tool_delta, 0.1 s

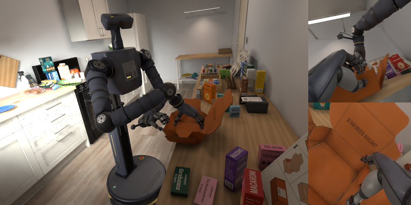R 127 440 746, -8 99 10, 99 9 -6, 96, tips 15 -17 121, 21 109 123, 4 111 123, -13 112 119, -28 109 99. L 2 476 815, 61 24 -75, -20 97 14, 31, tips 15 -24 124, 21 -70 125, 4 -70 125, -13 -71 122, -28 -73 109. Base. Camera 1401, -4 38 93, 99 10 0

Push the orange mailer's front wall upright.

R493499494498502518500t500499500i500505498m500502499r500500500l500502499 L501501501501498500501t500501500i500500500m500501500r500500500l500500500 B500500500
